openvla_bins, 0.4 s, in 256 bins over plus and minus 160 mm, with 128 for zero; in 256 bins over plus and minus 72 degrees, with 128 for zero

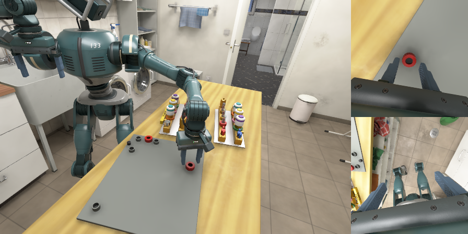R -466 -153 636, -6 85 52, -99 0 -11, 110. L 55 158 660, -5 85 53, -98 6 -18, 45. Base. Camera 1383, 6 -85 -52

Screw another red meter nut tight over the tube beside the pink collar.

128 128 128 128 128 128 255 129 133 131 128 128 128 105 128 128 128
